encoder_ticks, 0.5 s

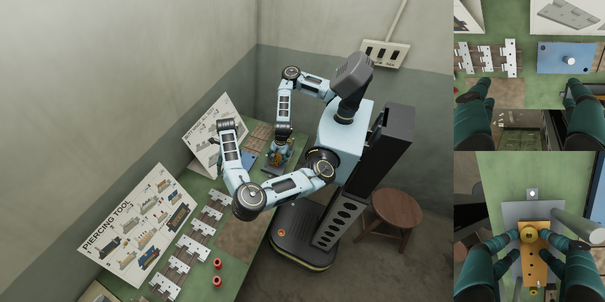R joints 95 16 -107 125 -95 74 -69, 272 3 72, 0 0 -100, 100 -3 0, 30, tips 18 -23 131, 19 23 131, -19 23 131, -19 -24 131. L joints 112 61 -100 115 -77 94 -37, 424 237 221, 0 0 -100, 0 -100 0, 112, tips 19 66 131, 19 -66 131, -19 -66 131, -19 66 131. Torso joints 651. Base. Camera 84 742 1002, 37 -54 -75, -87 -49 -8
3134,2227,833,3473,972,2892,1263,30,18,-23,131,19,23,131,-19,23,131,-19,-24,131,3319,2741,916,3352,1177,3121,1631,112,19,66,131,19,-66,131,-19,-66,131,-19,66,131,651,0,0,2048

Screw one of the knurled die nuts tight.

3130,2222,834,3482,961,2898,1404,6,18,-12,131,19,11,131,-19,11,131,-19,-12,131,3319,2740,916,3351,1177,3121,1631,112,19,66,131,19,-66,131,-19,-66,131,-19,66,131,651,0,0,2048
